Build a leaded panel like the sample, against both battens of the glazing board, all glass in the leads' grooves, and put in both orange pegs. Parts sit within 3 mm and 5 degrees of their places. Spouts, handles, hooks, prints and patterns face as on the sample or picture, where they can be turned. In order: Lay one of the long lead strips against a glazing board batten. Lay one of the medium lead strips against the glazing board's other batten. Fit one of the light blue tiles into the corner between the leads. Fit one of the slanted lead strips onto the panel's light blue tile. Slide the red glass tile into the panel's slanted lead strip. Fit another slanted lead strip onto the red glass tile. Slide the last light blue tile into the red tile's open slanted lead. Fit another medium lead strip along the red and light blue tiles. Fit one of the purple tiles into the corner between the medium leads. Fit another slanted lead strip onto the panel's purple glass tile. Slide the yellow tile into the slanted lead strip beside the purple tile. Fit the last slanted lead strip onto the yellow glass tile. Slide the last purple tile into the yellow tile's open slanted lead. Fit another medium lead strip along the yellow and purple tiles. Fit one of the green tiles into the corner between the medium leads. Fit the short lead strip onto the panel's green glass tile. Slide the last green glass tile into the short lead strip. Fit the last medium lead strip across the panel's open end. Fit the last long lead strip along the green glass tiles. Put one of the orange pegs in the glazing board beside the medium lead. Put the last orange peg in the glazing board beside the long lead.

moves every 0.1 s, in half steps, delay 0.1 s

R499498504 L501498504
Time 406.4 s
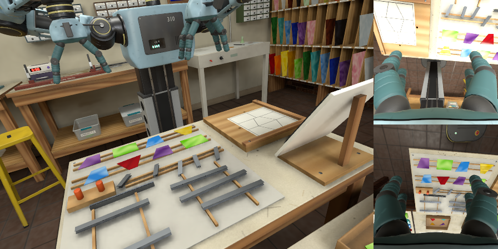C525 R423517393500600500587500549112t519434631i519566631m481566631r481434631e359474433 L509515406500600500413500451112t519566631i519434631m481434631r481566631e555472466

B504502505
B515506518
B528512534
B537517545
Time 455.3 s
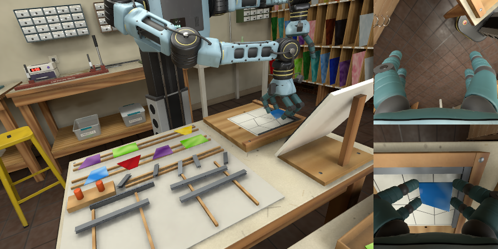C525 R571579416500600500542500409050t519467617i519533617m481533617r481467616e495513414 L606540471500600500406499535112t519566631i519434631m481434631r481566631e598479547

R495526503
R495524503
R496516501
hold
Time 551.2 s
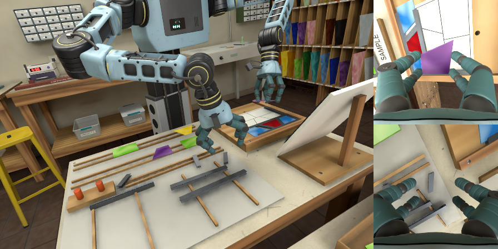C525 R516576370519598507598482494061t519462621i519538621m481538621r481462621e430505382 L565568428489594468476529593050t519533631i519467631m481467631r481533631e602474504

R501532504487512532500 L500536502554468486500
R499518506494506519500 L496530499539476490500
L494518499526484493500
hold
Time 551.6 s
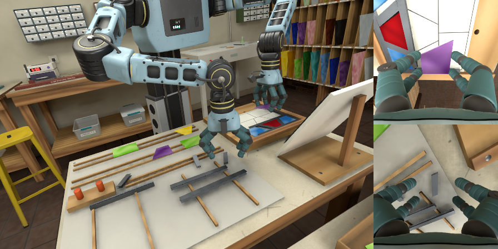C525 R516581370501600500599499488061t519462621i519538621m481538621r481462621e441508382 L566574429498600496461503592050t519533631i519467631m481467631r481533631e597477489

L498504502
hold
hold
hold
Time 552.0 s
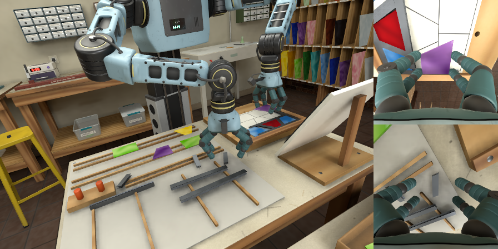C525 R516581370500600500599500488061t519462621i519538621m481538621r481462621e442508382 L565575429499600500458500591050t519533631i519467631m481467631r481533631e595478486

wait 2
Rt500513489i500487489m500487489r500512489 L500510502
L502520502498500498500
Rt500511490i500489490m500489490r500511490 L502528502
Rt500508496i500492495m500492495r500508495 L500526502
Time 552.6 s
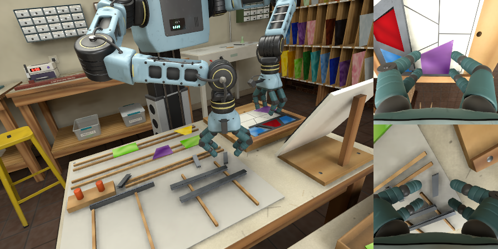C525 R516581370500600500599500488038t519473612i519528613m481528613r481472613e442508382 L566577429500600500458500591050t519533631i519467631m481467631r481533631e595479486

Rt500503499i500493498m500492498r500508498 L500518502
Rt500504500i500498499m500497499r500503499
Rt500503500i500496499m500496499r500504499
Rt500503499i500497498m500497498r500503498
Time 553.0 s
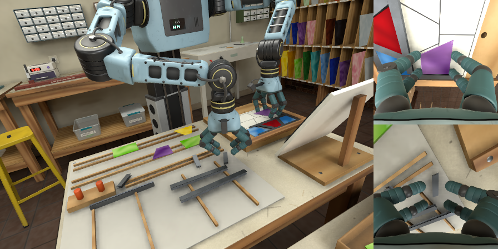C525 R516581370500600500599500488028t519478609i519522610m481521610r481479610e442508382 L566579429500600500458500591050t519533631i519467631m481467631r481533631e595481485

Rt500500499i500499499m500499499r500501499
Rt500501500i500499500m500499500r500501500
hold
hold
R502498502
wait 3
L500500502500500500500
hold
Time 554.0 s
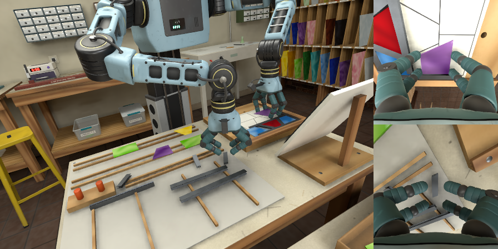C525 R516581370500600500599500488022t519481609i519519609m481519609r481481609e442508382 L566579429500600500458500591050t519533631i519467631m481467631r481533631e595481485

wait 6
Li500505500
Lt500499500i500502500m500502500r500498500
Lt500501500i500499500m500499500r500501500
Lt500503500i500498500m500498500r500503500
Lt500504500i500497500m500497500r500504500
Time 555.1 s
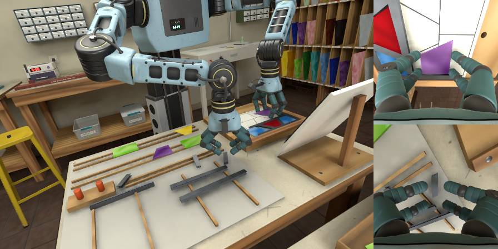C525 R516581370500600500599500488022t519481609i519519609m481519609r481481609e442508382 L566579429500600500458500591051t519533631i519466631m481466631r481533631e595481485

Lt500503500r500503500
hold
hold
hold
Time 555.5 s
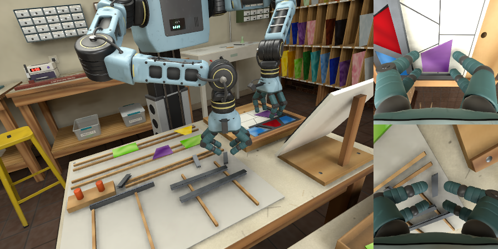C525 R516581370500600500599500488022t519481609i519519609m481519609r481481609e442508382 L566579429500600500458500591056t519537631i519464631m481464631r481536631e595481485

L500498502496500499500r500502500
L498498502493500496500
L497496504485500493500
L497494504480500490500
L498492498478500489500
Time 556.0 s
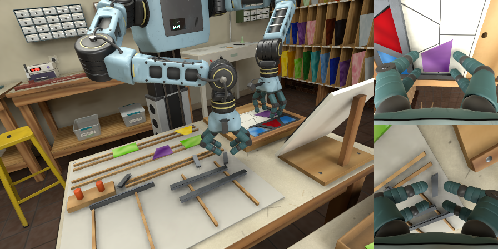C525 R516581370500600500599500488022t519481609i519519609m481519609r481481609e442508382 L566579429502600497458503591057t519537631i519464631m481464631r481537631e595480485

L504494489481500492500
L511496478
L516498471r500499500
L517500469
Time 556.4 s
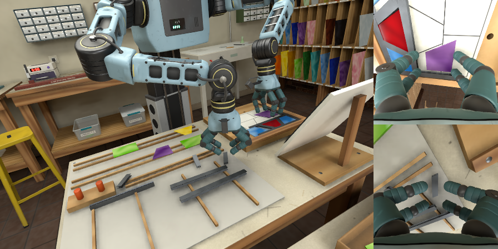C525 R516581370500600500599500488022t519481609i519519609m481519609r481481609e442508382 L566578427506599487459514590058t519537631i519464631m481464631r481538631e596479487

L514500472
L510500482r500498500
Lt500499500
L500498502
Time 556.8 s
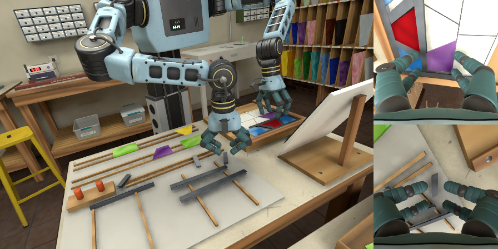C525 R516581370500600500599500488022t519481609i519519609m481519609r481481609e442508382 L569578422506599486459515590057t519537631i519464631m481464631r481538631e595480485

L493496515
L492490521
L492480519
L495480513r500501500
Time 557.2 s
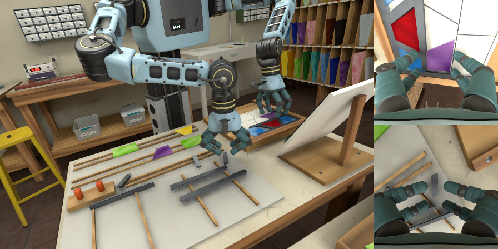C525 R516581370500600500599500488022t519481609i519519609m481519609r481481609e442508382 L568578423506599486459515590057t519537631i519464631m481464631r481537631e595479486

L496486507
hold
hold
hold
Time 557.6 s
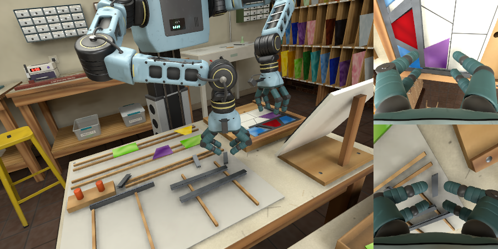C525 R516581370500600500599500488022t519481609i519519609m481519609r481481609e442508382 L568575425507599486459516590057t519537631i519464631m481464631r481537631e596478487

R500512502 L505492507
R500524502498502500500 L511484515
R500534502 L520474522
R500532502 L527470528
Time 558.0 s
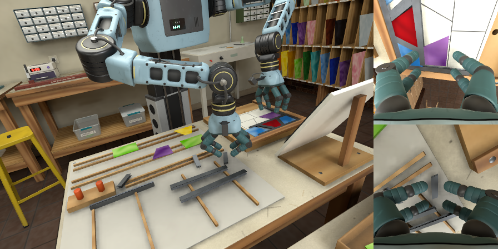C525 R516583370500600500599500487022t519481609i519519609m481519609r481481609e442509382 L569574426507599486459516590057t519537631i519464631m481464631r481537631e597477488

R500524502 L525470528
L522476523
L513484517
hold
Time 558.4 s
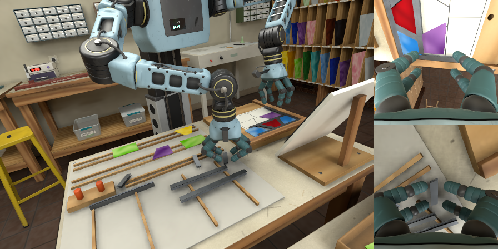C525 R516587370500600500599500487022t519481609i519519609m481519609r481481609e443510383 L572570429506599486459516590057t519537631i519464631m481464631r481537631e599474494

hold
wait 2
Lt500502501i500498501m500498501r500501501
Lt500509502i500491502m500491502r500508502
Lt500519502i500481502m500481502r500518502
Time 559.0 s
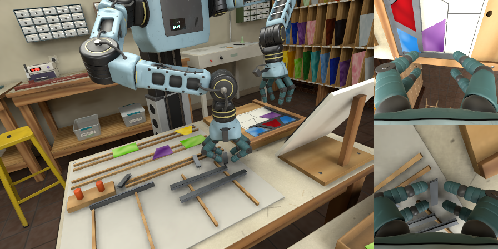C525 R516587370500600500599500487022t519481609i519519609m481519609r481481609e443510383 L573569430506599486459515590059t519538631i519463631m481463631r481538631e600474495

Lt500522500i500475500m500475500r500525500
Lt500521498i500478498m500478498r500522498
Lr500514498
hold
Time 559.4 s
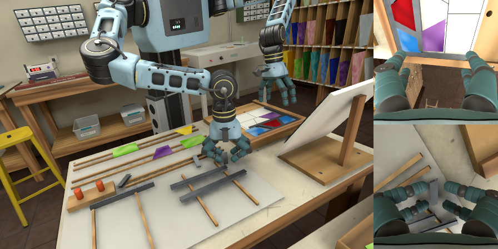C525 R516587370500600500599500487022t519481609i519519609m481519609r481481609e443510383 L573569430506599486459515590103t519560632i519441633m481441633r481559633e600474495

hold
hold
Rt500505500i500495500m500495500r500505500
hold
Rt500505500i500495500r500505500
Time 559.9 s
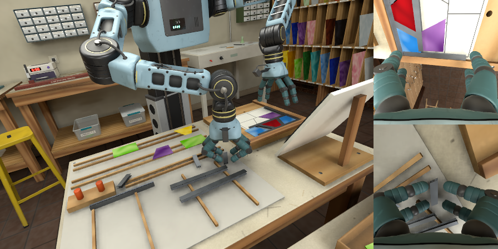C525 R516587370500600500599500487018t519483609i519518609m481517609r481483609e443510383 L573569430506599486459515590112t519566631i519434631m481434631r481566631e600474495

Rt500505500i500495500m500495500r500505500
Rt500505500i500495500m500495500r500505500
Rt500505500i500495500m500495500r500505500
Rt500505500i500495500m500495500r500505500
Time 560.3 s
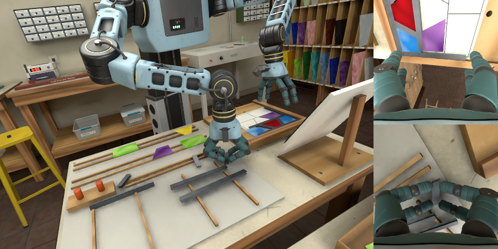C525 R516587370500600500599500487006t519489609i519512609m481512609r481488609e443510383 L573569430506599486459515590112t519566631i519434631m481434631r481566631e600474495

Rt500499500i500501500m500495501r500501500
Rt500501498i500498498m500499499r500502498
Rt500503498i500495497m500497497r500505497
R498502502i500494497m500496497
hold
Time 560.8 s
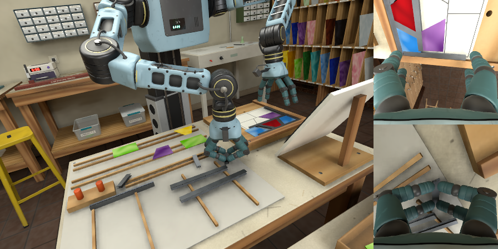C525 R516587370500600499599500487003t519491608i519510609m481508609r481491608e443510383 L573569430506599486459515590112t519566631i519434631m481434631r481566631e600474495

hold
Rm500496497
Rt500503498r500504497
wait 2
R498484502 L494496499501494506500t500488500i500512500m500512500r500488500
R499466504500500498500 L488494498503488515500
R502440511504496491500 L480492496505480527500t500489500i500512500m500511500r500489500
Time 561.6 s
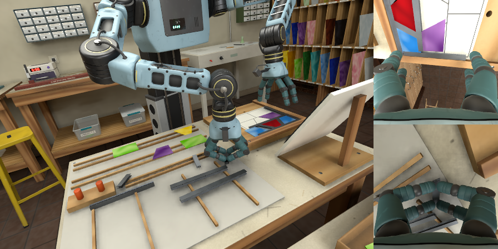C525 R516587370500600500599500487000t519492608i519509609m481508609r481492609e443510383 L573569430506599486458515590111t519564631i519436631m481436631r481564632e600474495

R503426523506492479500 L473490494508472540500t500489499i500511499m500511499r500490499
R507430546513482458500 L463486490512462553500t500489498i500511498m500511499r500489499
R510442563519474437500 L455484489515456564500t500488494i500512493m500511495r500489497
R511452578524466421500 L449482488516450573500t500485485i500514486m500513487r500488488
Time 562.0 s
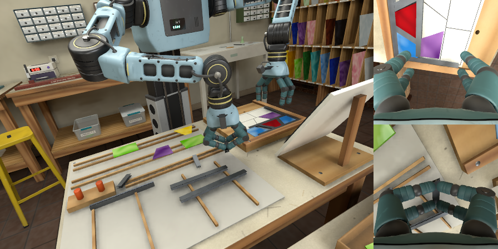C525 R517578372507600502599493489000t519492608i519509609m481508609r481492608e437507382 L570568429492599490447505585084t519550631i519450631m481449631r481551631e600476497

R513456584528464414500 L447480487515448577500t500484483i500516483m500517482r500483482
R515458587526464411500 L447480487515446577500t500488486i500514486m500514485r500485484
R517460587527464409500 L447482487515448577500t500491491i500510490m500511489r500489488e500556520
R517462585527464409500 L449484488517446579500t500492495i500509494m500509493r500491492e498558522
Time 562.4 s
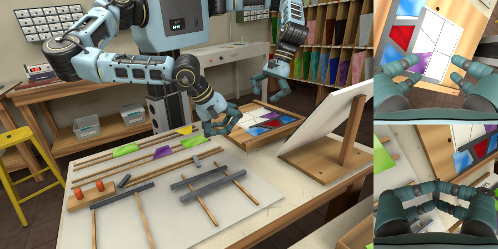C525 R520570386549585521586449505000t519492608i519509609m481508609r481492608e420506386 L560565427454588491429469564043t519529614i519469615m481469616r481532617e601484500

R520464582527466409500 L447484487517446579500t500492497i500508496m500508495r500492495
R523468578527468409500 L447486487517446579500t500497499i500504498m500507498r500492498
R525470577527468409500 L447488487515446577500t500497500i500504499r500498499
R531476568524472413500 L448490483515446577500t500499500i500502499m500502499r500498499
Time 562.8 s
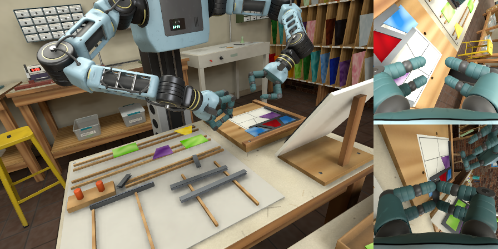C525 R524563401575550544551415509000t519492608i519509609m481508609r481492608e412511392 L551561424425563480435434538026t519521609i519478609m481478609r481522609e601493504

R533482558522476423500e551598559 L449494481515446577500t500497499i500505498m500503498r500497498
R532492543518482440500 L449496479517446577500t500499499i500502499m500502499r500498499
R527496530513486458500 L451500478517448577500t500499500i500501500m500500501r500499500
R516500520 L456500477515452568500t500501501i500499501m500499501r500500501
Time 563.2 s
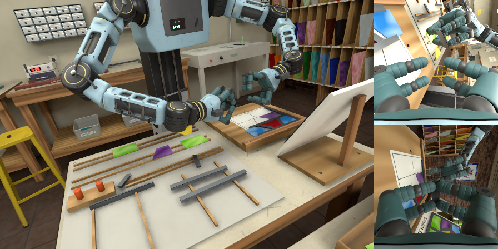C525 R529560410580514559514401503000t519492608i519509609m481508609r481492608e418526402 L543560421414536463456412518021t519519609i519481608m481481608r481520608e598505509

L460502477512458560500
L467502483509468545500
R500498502500500498500 L476502489506476532500
L485500493504486519500
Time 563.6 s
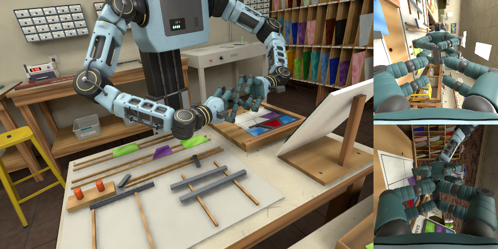C525 R531559413578500563500400500000t519492608i519509609m481508609r481492608e422530404 L536559416419507442491400501022t519519609i519481609m481481609r481519609e592516513

L492500498
hold
hold
hold
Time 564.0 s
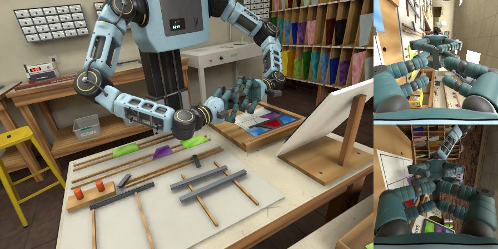C525 R532559413578499563500400499000t519492608i519509609m481508609r481492608e423530404 L535559415422501437499400499022t519519609i519481609m481481609r481519609e590519514

hold
hold
L496498501
hold
Ri500495496r500503498
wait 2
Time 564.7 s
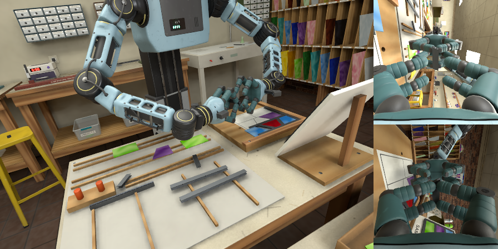C525 R532559413578499563500400499000t519492608i519509609m481508609r481492608e423530404 L534559415422501437500400499022t519519609i519481609m481481609r481519609e590519514

L495498495
L488496489498500502500
L483494484
L477496481
L479496483e496502479
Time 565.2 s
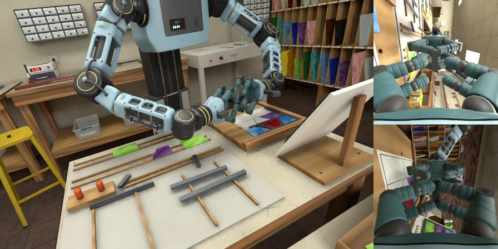C525 R532559413578499563500400499000t519492608i519509609m481508609r481492608e423530404 L533559414422500437500400500022t519519609i519481609m481481609r481519609e590520513

L480498486
L486498491
hold
hold
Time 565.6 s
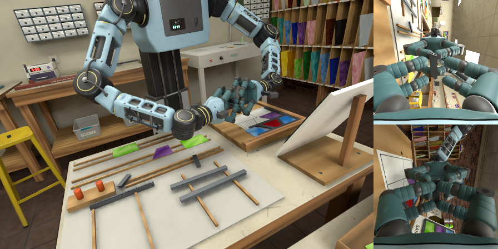C525 R532559413578499563500400499000t519492608i519509609m481508609r481492608e423530404 L530558411422500437500400500022t519519609i519481609m481481609r481519609e589521510

hold
L500500502
hold
Lt500495500i500505500m500505500r500495500
hold
Lt500495500i500505500m500505500r500495500
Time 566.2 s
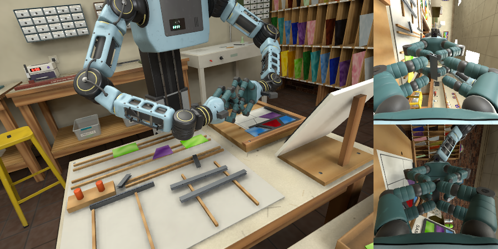C525 R532559413578499563500400499000t519492608i519509609m481508609r481492608e423530404 L529558411422500437500400500021t519519609i519482609m481482609r481519609e589521510

Lt500495500i500505500m500505500r500495500
Lt500495500i500505500m500505500r500495500
Lt500495500i500505500m500505500r500495500
Lt500495500i500505500m500505500r500495500
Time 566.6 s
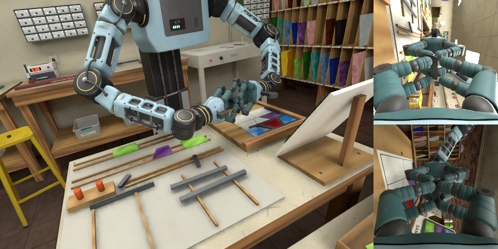C525 R532559413578499563500400499000t519492608i519509609m481508609r481492608e423530404 L529558411422500437500400500008t519512609i519488609m481488609r481512609e589521510

Lt500495500i500503500m500505500r500495500
Lt500495500i500499500m500500499r500495500
Lt500500499i500502499m500501499r500499499
Lt500499498i500505497m500504497r500497497
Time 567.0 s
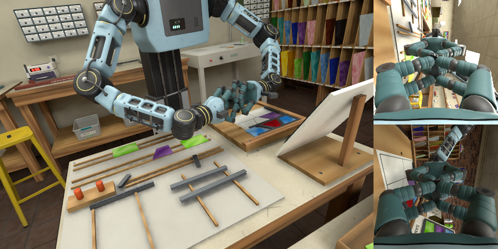C525 R531559412578499563500400499000t519492608i519509608m481508609r481492608e422530404 L529559411422500437500400500000t519507610i519490610m481491610r481508609e589521510

Lt500499497i500507496m500507496r500497496
Li500506496m500506496
Li500505497
Lm500505497
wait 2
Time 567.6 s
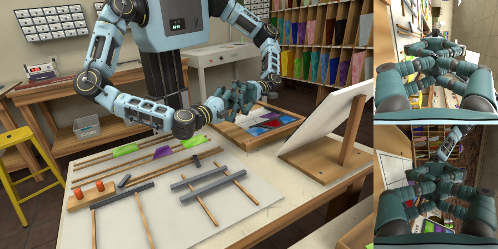C525 R532559413578499563500400499000t519493608i519509609m481509609r481492608e423530404 L529559411422500437500400500000t519507609i519491609m481491609r481508609e589521510

hold
L500496502
hold
hold
R500498502
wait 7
Rr500502499
Rt500501499i500497498m500498499r500501500
Rt500499500i500501500m500501500r500499500
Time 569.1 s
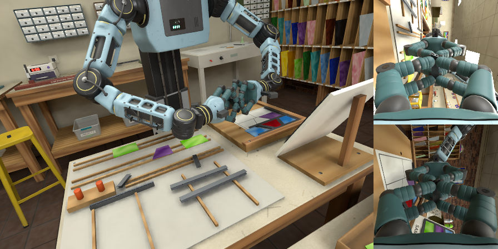C525 R532559413578500563500400499000t519493608i519509609m481509609r481492608e422530404 L529558411422500437500400500000t519507609i519491609m481491609r481508609e589521510

Rt500497500i500503500m500503500r500497500
Rt500495500i500505500m500505500r500495500
R500498502t500488500i500512500m500512500r500488500
Rt500481505i500520506m500521505r500481505 L500500502
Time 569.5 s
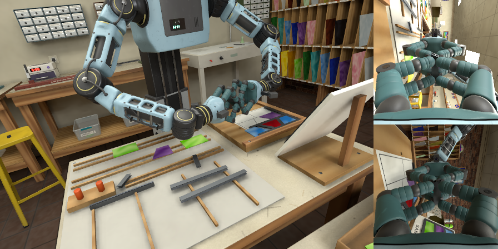C525 R532559413578500563500400499007t519489608i519512609m481512609r481489608e422530404 L529558411422500437500400500000t519507608i519491609m481491609r481507609e589521510

Rt500478509i500521509m500521509r500478509
hold
hold
hold
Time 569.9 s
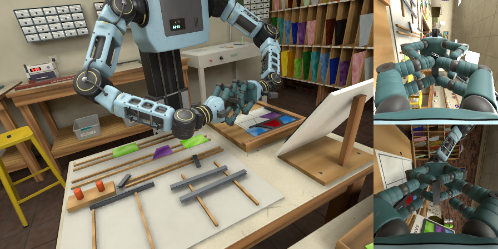C525 R532558413578499563500400499050t519467617i519533617m481533617r481468616e423530404 L530558411422500437500400500000t519507608i519491609m481491609r481508609e589521510

hold
hold
R491500496 L507498507
R477504485 L517498516
R457504473496496501500 L532500525506498493500
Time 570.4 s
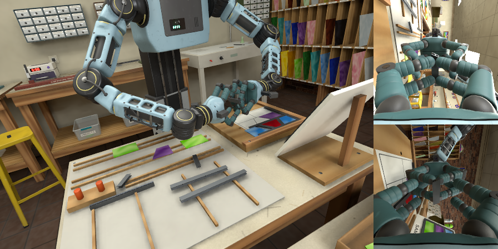C525 R531559412578499563500400499053t519465617i519535618m481534618r481466617e422530404 L530558411422500437500400500000t519507608i519491609m481491609r481508609e589521510

R433504466489492502500 L543502529515498485500
R420504471472482507500 L554504527528496471500
R413504486451470510500 L561504523544496456500
R412504500434458515500 L565506519554494446500
